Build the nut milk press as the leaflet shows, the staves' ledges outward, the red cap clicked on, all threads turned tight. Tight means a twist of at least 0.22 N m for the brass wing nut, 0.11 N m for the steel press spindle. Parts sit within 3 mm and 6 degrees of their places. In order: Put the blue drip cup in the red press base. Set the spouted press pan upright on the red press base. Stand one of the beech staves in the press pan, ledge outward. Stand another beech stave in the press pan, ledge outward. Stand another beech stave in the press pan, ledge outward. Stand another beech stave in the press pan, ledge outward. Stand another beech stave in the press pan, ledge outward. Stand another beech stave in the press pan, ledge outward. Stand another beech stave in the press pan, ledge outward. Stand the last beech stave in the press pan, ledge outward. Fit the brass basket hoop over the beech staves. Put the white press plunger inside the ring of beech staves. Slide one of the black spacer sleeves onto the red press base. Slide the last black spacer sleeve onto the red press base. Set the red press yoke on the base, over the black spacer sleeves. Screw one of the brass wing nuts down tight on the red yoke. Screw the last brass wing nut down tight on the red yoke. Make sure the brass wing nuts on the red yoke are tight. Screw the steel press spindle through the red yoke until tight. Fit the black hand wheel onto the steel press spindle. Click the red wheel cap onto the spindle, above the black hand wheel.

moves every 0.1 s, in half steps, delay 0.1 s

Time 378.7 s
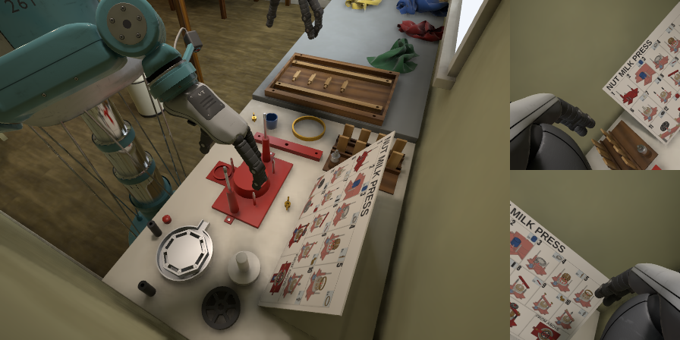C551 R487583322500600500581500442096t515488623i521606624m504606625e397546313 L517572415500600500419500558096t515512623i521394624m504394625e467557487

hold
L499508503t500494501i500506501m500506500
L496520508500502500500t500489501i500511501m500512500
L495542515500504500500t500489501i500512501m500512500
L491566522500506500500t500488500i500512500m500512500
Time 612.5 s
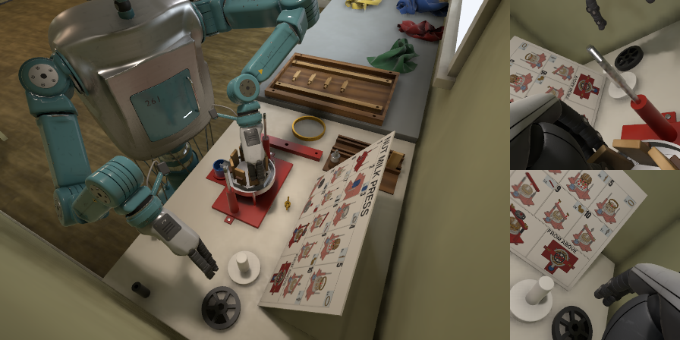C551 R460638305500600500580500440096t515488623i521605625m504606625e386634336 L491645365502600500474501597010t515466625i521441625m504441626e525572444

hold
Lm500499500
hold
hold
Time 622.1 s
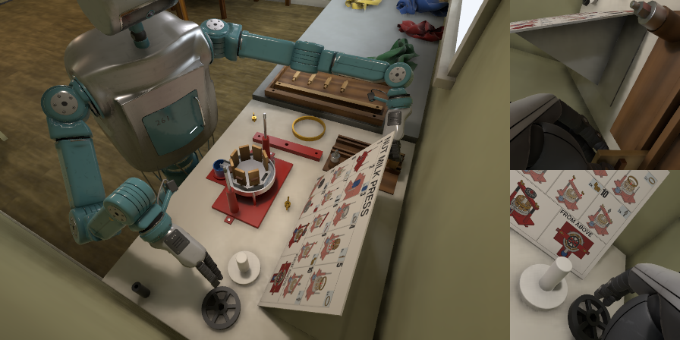C551 R460653305500600501580500440096t515488623i521605625m504606625e387651332 L598656387539590479547500588007t516464625i521442626m504443626e535614456

Lt499500500i500505500m500501500
Lt500496498i500502499m500502498
Lt501490497i499504498m500503498
Lt501484495i499506497m500505498
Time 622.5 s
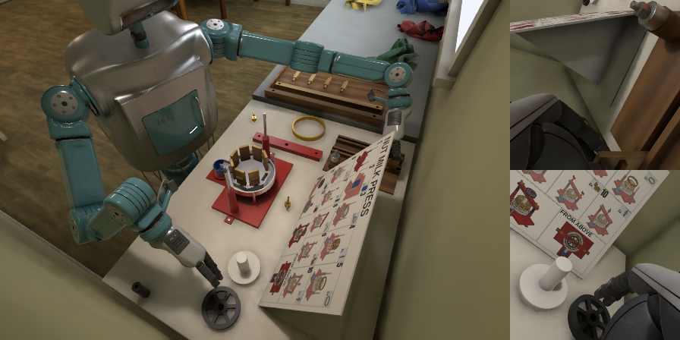C551 R460653305500600501580500440096t515488623i521605625m504606625e387651332 L598656387539590480547500588005t515464625i522444626m504444626e535613456

Lt501485495i499507497m500505498
Li499509497m500506497
hold
hold
L497490500
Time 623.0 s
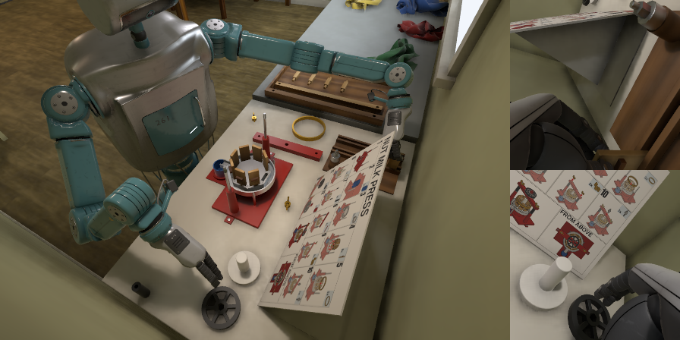C551 R460653305500600501580500440096t515488623i521605625m504606625e387651332 L598656387539590480547500588003t515462624i521444625m503445626e535614456

L494480499500502500500
L484462499500508500500e504482516
L472446495497514500500
L454430494496522501500
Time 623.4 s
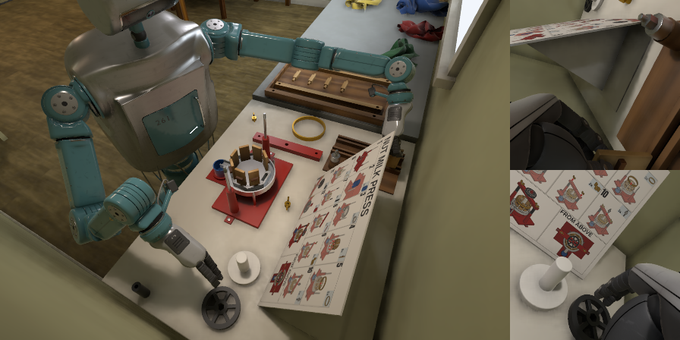C551 R460653305500600501580500440096t515488623i521605625m504606625e387651332 L595650387538590478550500587003t515462624i520444626m503445625e535612458

L438420493497530502500
L429414490497534502500
L422414487494538502500
L417418488495540504500
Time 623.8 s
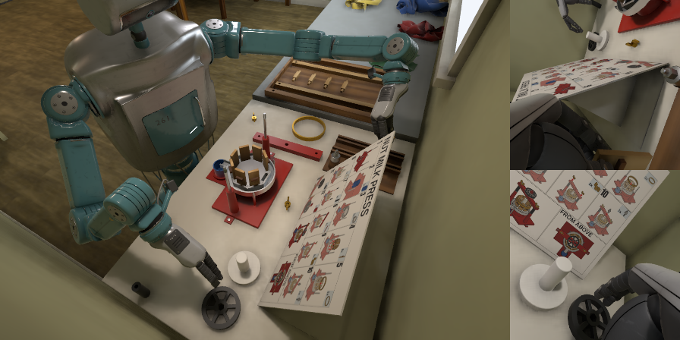C551 R460653305500600501580500440096t515488623i521605625m504606625e387651332 L582633384532589467568503574003t515462624i520444626m503445625e536608463

L415422488495542504500
L411436485494544505500e501478487
L405452485495546506500
L400472484495550506500
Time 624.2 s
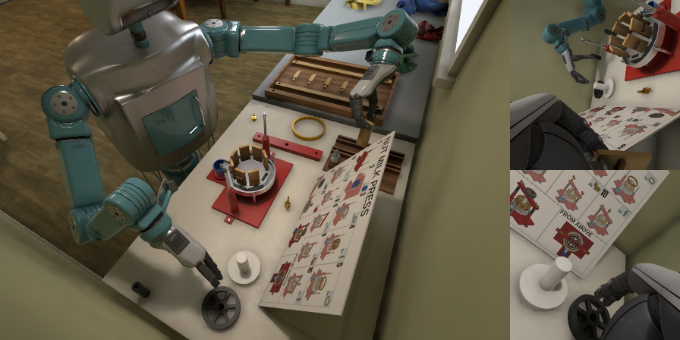C551 R460653305500600501580500440096t515488623i521605625m504606625e387651332 L562618381518588456587507549003t515462624i520444626m503445625e536603462

L393490481495554506500
L392508479496554508500
L394522480496552508500
L399538479497550507500e491528467
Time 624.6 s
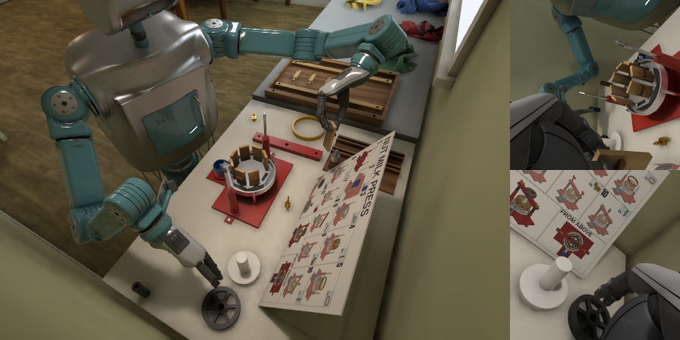C551 R460653305500600501580500440096t515488623i521605625m504606625e387651332 L539617377495587450598512512003t515462624i520444626m503445625e536605457

L402550480497550507500e489530464
L403560481499548508500
L406564482499546508500
L418558482500540507500
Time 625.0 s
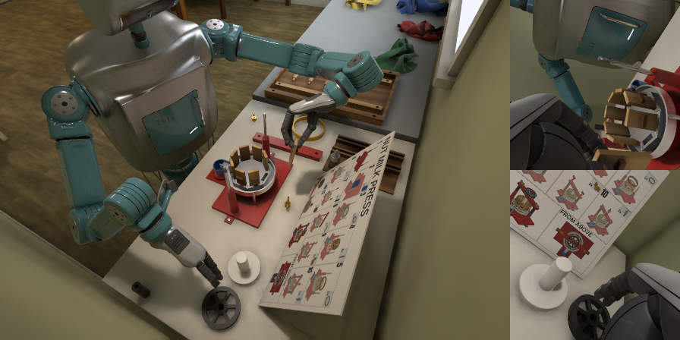C551 R460653305500600501580500440096t515488623i521605625m504606625e387651332 L517628373474585454596517477003t515462624i520444626m503445625e533612449

L433548486501534504500
L453534489500524503500
L471522494500514503500
L486510498501506502500
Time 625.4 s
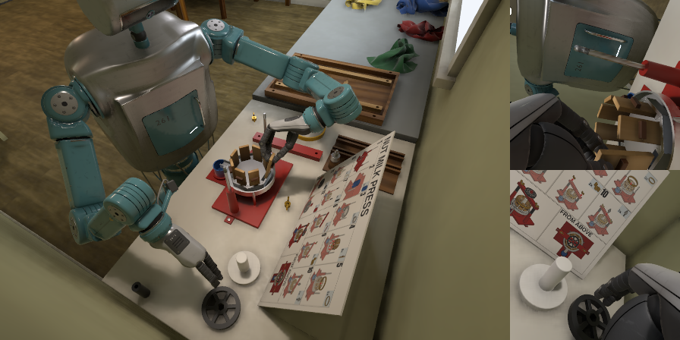C551 R460653305500600501580500440096t515488623i521605625m504606625e387651332 L503637371461584461587520456003t515462624i520444626m503445625e529619441

hold
hold
L500500500
Lt500487495i500509496m501505498
hold
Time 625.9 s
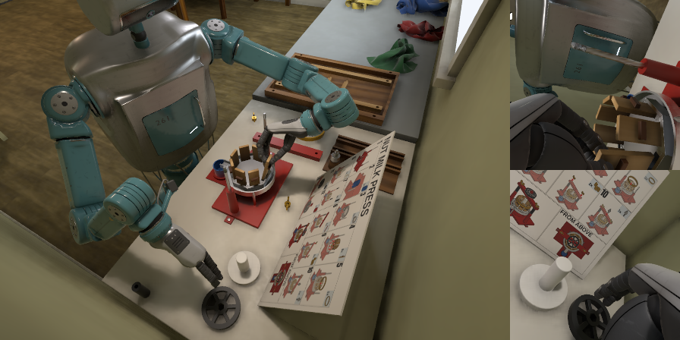C551 R460653305500600501580500440096t515488623i521605625m504606625e387651332 L502638371460584463587521455003t515462624i520444626m503445625e528620439

hold
hold
hold
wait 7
L502500499498502501500
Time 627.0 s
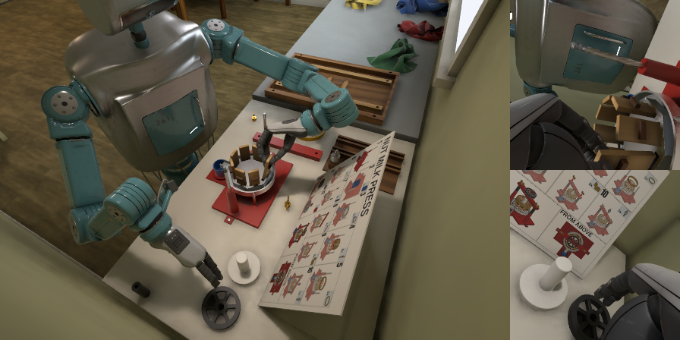C551 R460653305500600501580500440096t515488623i521605625m504606625e387651332 L502638371461584463587521455003t515463624i521445625m504445626e528620439

L502500499498504504500
L499504498499504506500
L500506500499504506500
L503506500
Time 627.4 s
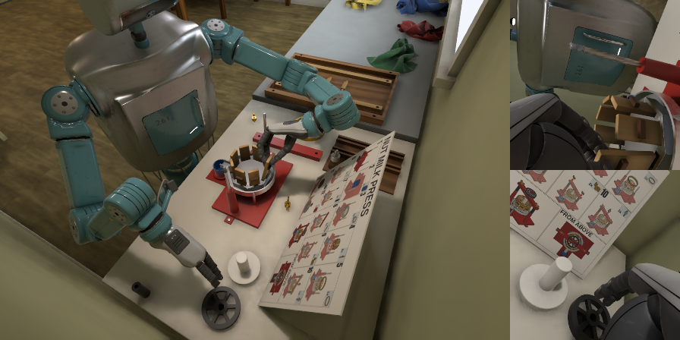C551 R460653305500600501580500440096t515488623i521605625m504606625e387651332 L502638370457582463585523452003t515463624i521445625m504445626e527620439

L503506500
L501504502500500497500
L498504501498500494500
L495504504496500491500
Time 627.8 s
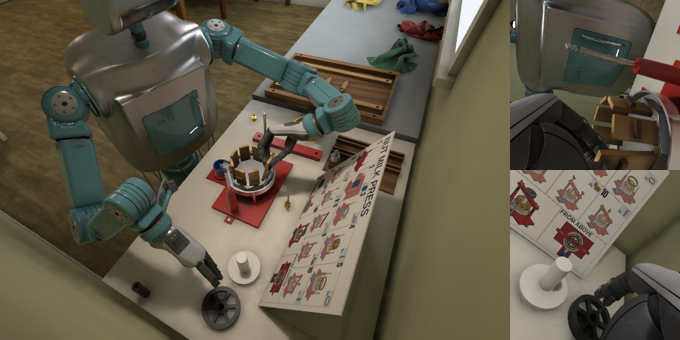C551 R460653305500600501580500440096t515488623i521605625m504606625e387651332 L503639371457582463585522452003t515463624i521445625m504445626e527621438

L491504504496500488500
L488504504498500487500e507492513
L488506501498500487500
L488506501498500487500
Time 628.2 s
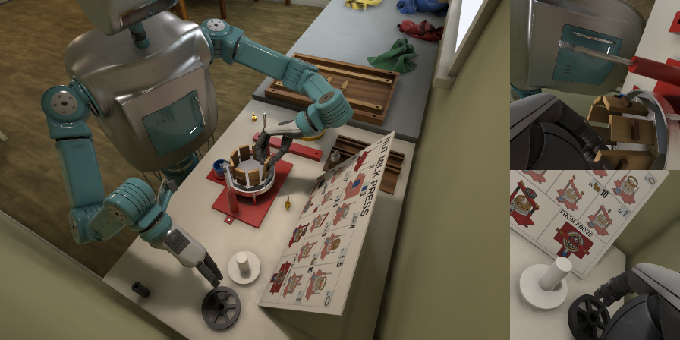C551 R460653305500600501580500440096t515488623i521605625m504606625e387651332 L501640371465585461586513451003t515463624i521445625m504445626e528620441

L490506500499500486500
L490506500501500487500
L493508500501500492500
L496510501501500494500
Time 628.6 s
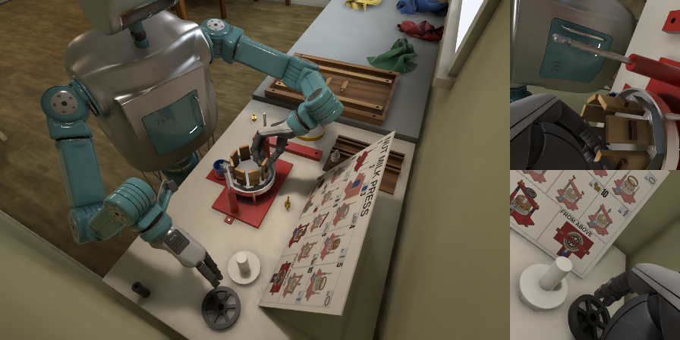C551 R460653305500600501580500440096t515488623i521605625m504606625e387651332 L499642371473588460587505451003t515463624i521445625m504445626e529620441

L497510500500498497500
L498510501500498497500
L498508501
hold
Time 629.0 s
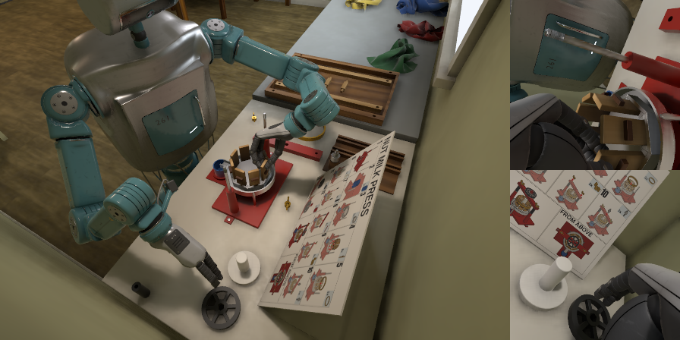C551 R460653305500600501580500440096t515488623i521605625m504606625e387651332 L499644371476589460588503452003t515463624i521445625m504445626e529620442

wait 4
L500502500502500499500t501490497i500505498m500504498
Lt500497499i500502499m500501499
Lt500501500i500499500m500499500
Lt500501500i500499500m500499500
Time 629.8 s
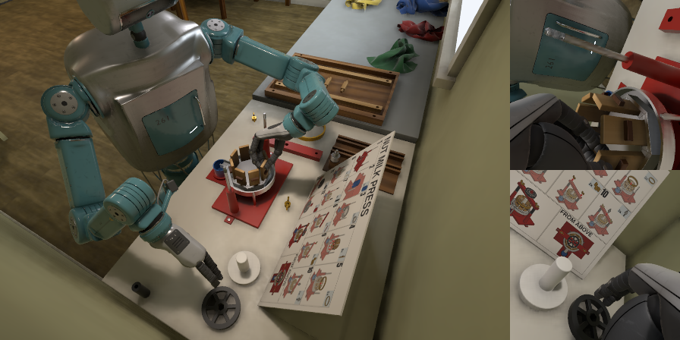C551 R460653305500600501580500440096t515488623i521605625m504606625e386651332 L498644371476589461588502452004t515463624i521444625m504444625e529620442

Lt500502500i500498500m500498500
Lt500502500i500497500m500497500
Lt500506500i500494500m500493500
L500500500t501505500
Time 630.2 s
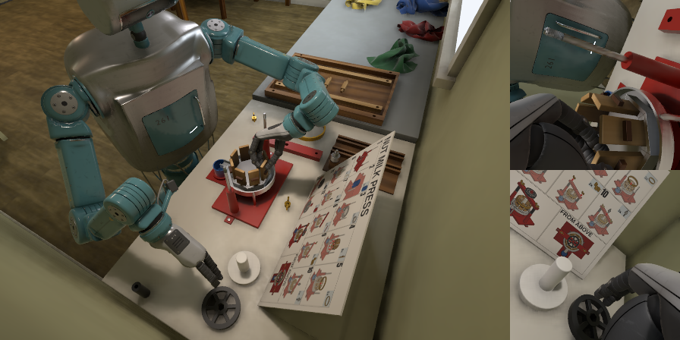C551 R460653305500600501580500440096t515488623i521605625m504606625e387651332 L498644371476589461588502452009t514466624i521442625m504442626e529620442

hold
hold
hold
Li500499500
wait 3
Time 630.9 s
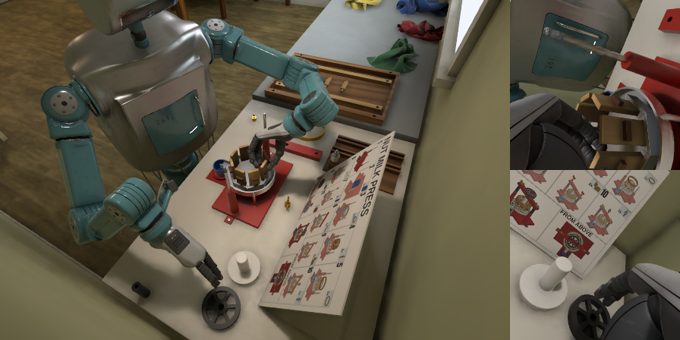C551 R460653305500600501580500440096t515488623i521605625m504606625e387651332 L498644371476589461588502452019t515470624i521436625m504436626e529620442

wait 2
R500498500
R500490500497500500500e497490500 L498490501e493504497
R498474501e495474504 L498476501e483500493
R498460501e495458506 L498462501e474488491
R498450501e497448507 L500450503499500498500e471476491
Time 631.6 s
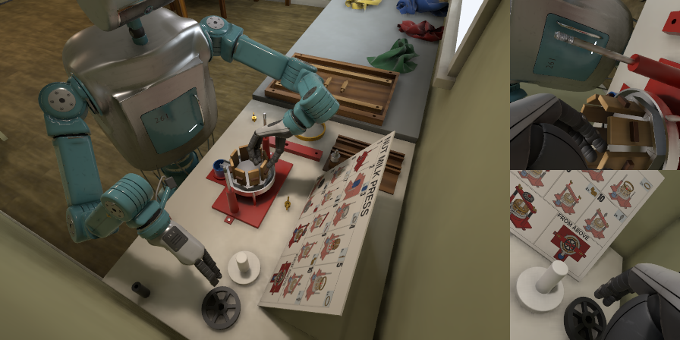C551 R460649305501600499580499440096t515488623i521605625m504606625e386648332 L498640371476589461588502452019t515470624i521436625m504436626e527620441

R500446500e499444506 L498446501e474468491
R500452500e497448507 L500452500e477464492
R500458500e494452509 L500460500e479462495
R500458500e494452509 L500458500e479460495
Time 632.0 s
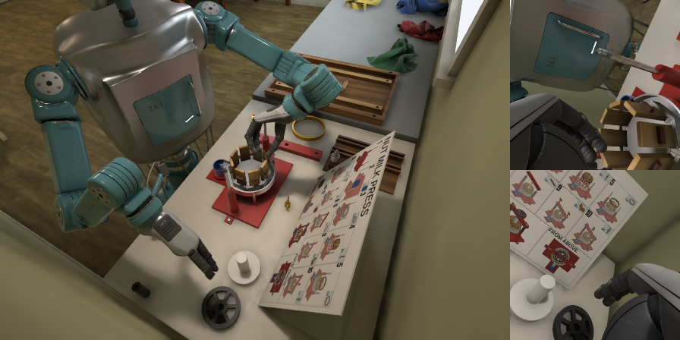C551 R460638305501600500580499440096t515488623i521605625m504606625e386637333 L498630372477589460588502452019t515470624i521436625m504436626e521614439

R500456500e496450508 L500456500e479458495
R500458500e496452508 L502458499e479458495
R502462499e494454509 L502462499e480460497
R502464499e494454509 L500462500e479460495
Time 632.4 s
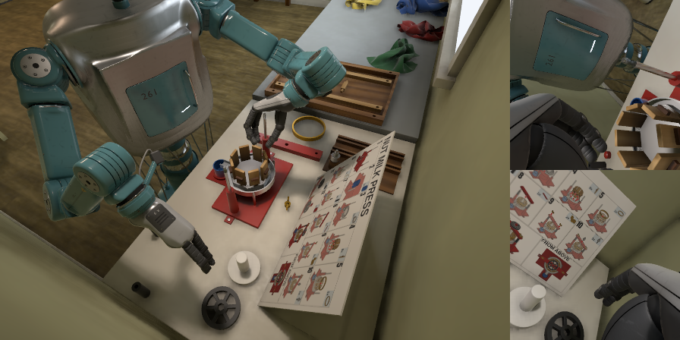C551 R460628305501600500580499440096t515488623i521605625m504606625e385626335 L498620372477589460588502452019t515470624i521436625m504436626e517605438

R500466500e495456511 L500466500501500502500e479462495
R500476500e494462512 L499474498e480464497
R502490499 L502490499
hold
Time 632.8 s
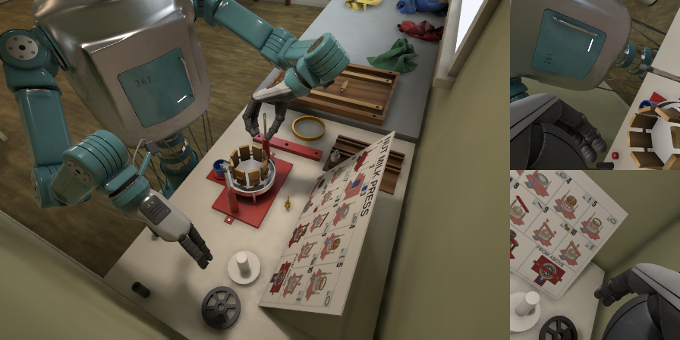C551 R460622305501600500580499440096t515488623i521605625m504606625e384617337 L498614372476589461588503452019t515470624i521436625m504436626e513597437

hold
hold
hold
hold
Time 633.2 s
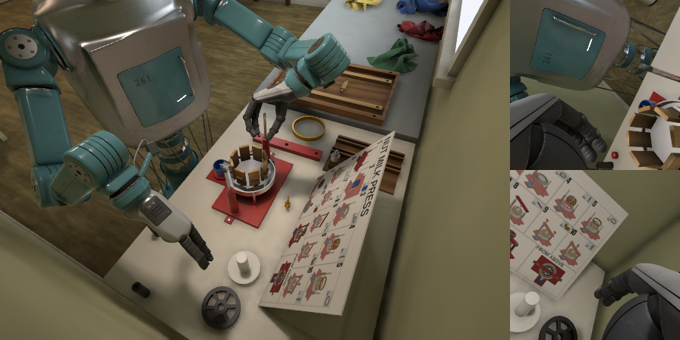C551 R460623305501600500580499440096t515488623i521605625m504606625e384616337 L499614371476589461588503452019t515470624i521436625m504436626e513596437

hold
hold
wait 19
L505498511502494499500t500503500i500497500m500497499e511498515
L512496523505488496500t500508500i500491500m500491499e523496535
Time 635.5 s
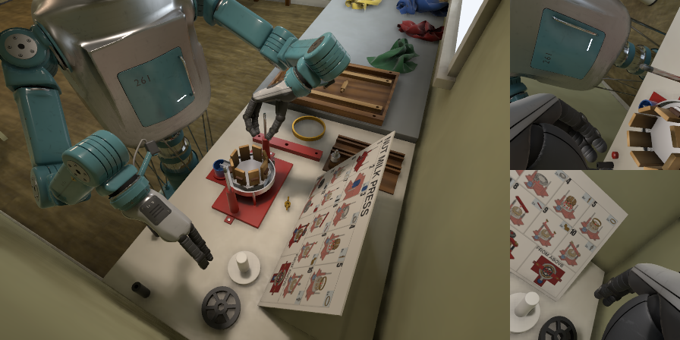C551 R460623305501600500580499440096t515488623i521605625m504606625e384616337 L499614372476589461588503452020t515471624i521436625m504436626e513596437

L526490546509478496500t500514500i500486500m500486500e539492561
L538486564511466495500t500517500i500483500m500483500e549486585
L550484583515458494500t500518500i500483500m500483500e555472611
L555484596519452496500t500518500i500483500m500483500e546470619
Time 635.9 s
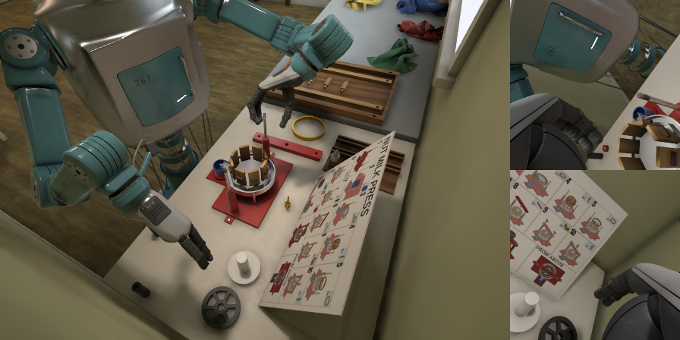C551 R460623305501600500580499440096t515488623i521605625m504606625e384616337 L505612382488592463596501471051t515486625i521420625m504420625e520594449

L558488601520448498500t500518500i500483500m500483500e532480620
L557492600520448500500t500518498i500483499m500482500e517486613
L556508595521450502500t500512498e507490606
L553524587518454502500
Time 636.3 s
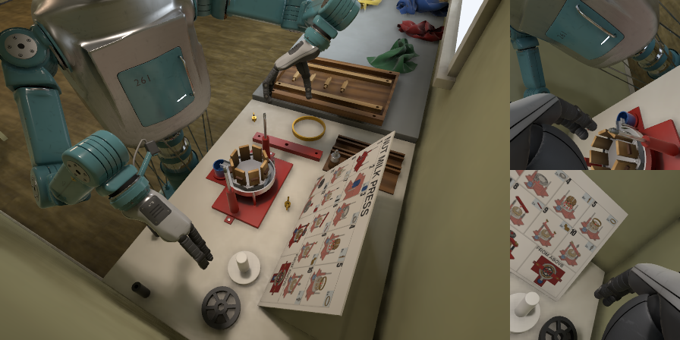C551 R460622305501600500580499440096t515488623i521605625m504606625e384616337 L518610404501597475600501509096t515508624i521397625m504397625e528589475

L547550575517460503500
R500500500 L541570564514468502500
L534590554512472503500
L529602548510476503500
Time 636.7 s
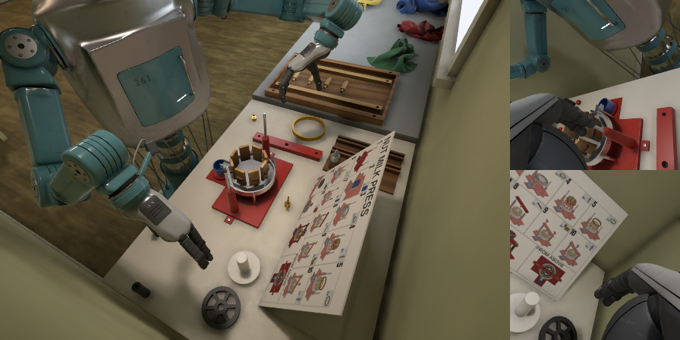C551 R460623305501600500580499440096t515488623i521605625m504606625e384616337 L528622420504599487593501536096t515512623i521395624m504394625e526590494

L527610545510478503500
L528612542508478504500
L528610542508478504500
L528606542507478503500
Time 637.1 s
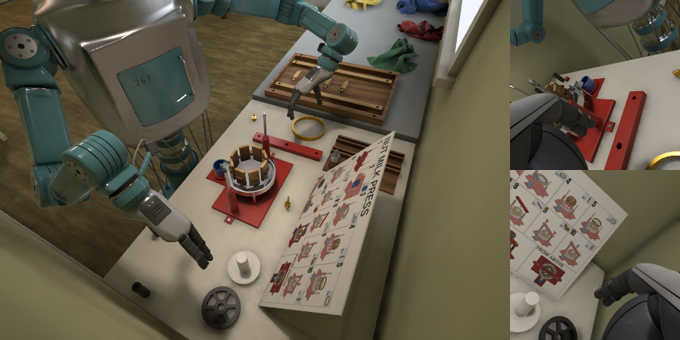C551 R460623305501600500580499440096t515488623i521605625m504606625e384616337 L534646430502600494586501552096t515512623i521395624m504394625e522594503

L524594540507480503500
L519580533507484503500
L514556522504488502500
L509536513503492500500
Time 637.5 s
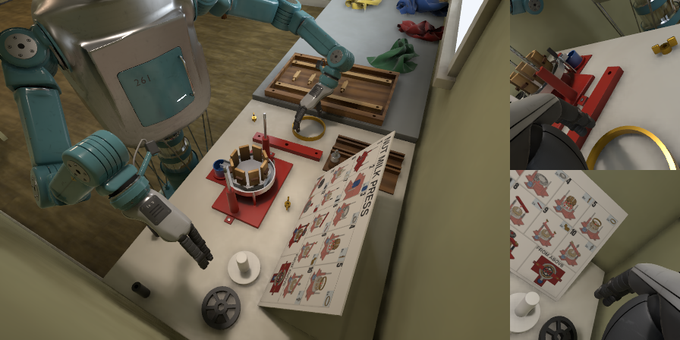C551 R460623305501600500580499440096t515488623i521605625m504606625e384616337 L538665438500600500578500563096t515512623i521395624m504394625e519598505

L505516506
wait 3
Li500499500
Lt500504499i500495498m500498499
Lt499512495i500487493m500491495
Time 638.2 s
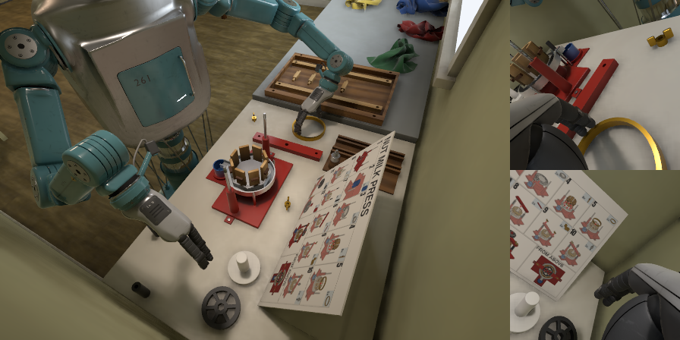C551 R460623305501600500580499440096t515488623i521605625m504606625e384616337 L539668439500600500576500565096t515512623i521394624m504394625e519600505

Lt499518490i499484490m500483489
Lt503519487i500481486m500482487
Lt501514488i500485488m500487490
Lt499507492i500491491m500491492
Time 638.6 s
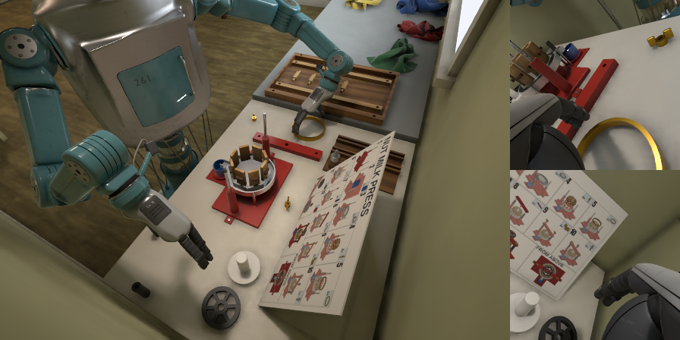C551 R460623305501600500580499440096t515488623i521605625m504606625e384616337 L539668439500600500576500565096t515529614i521379616m504379616e519600505

Lt499503496m500495496
hold
hold
hold
hold
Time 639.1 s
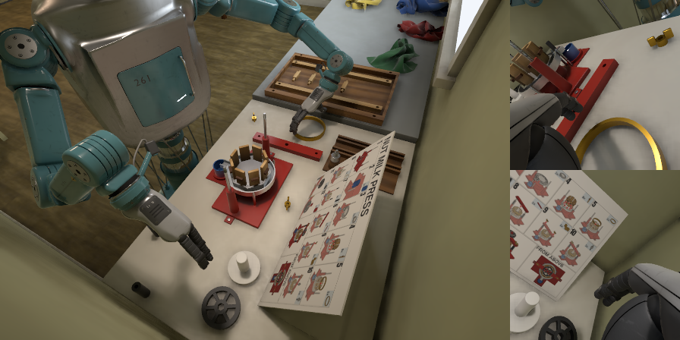C551 R460623305501600500580499440096t515488623i521605625m504606625e384616337 L539668439500600500576499565096t515537606i521370607m504370608e519600505

L500506500t500496504i500504504m500504504
L499514498t500495505i500505505m500505505
L499522498i500505504m500505504
L499524498t500496503i500505504m500505504
L500520500t500497502
